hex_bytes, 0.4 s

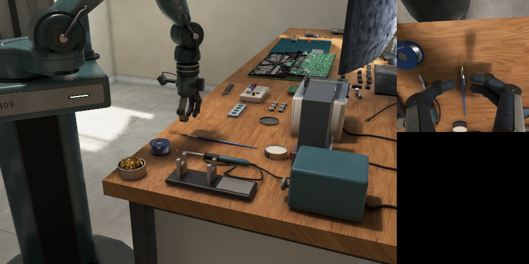R -29 391 978, 0 100 0, 38 0 93, 21, tips 0 -18 108, 10 17 109, -10 17 109. Camera 446, 0 40 92, 100 1 0

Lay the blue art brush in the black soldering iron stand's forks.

79E8039C580480581DCC0800800800800800800800800800
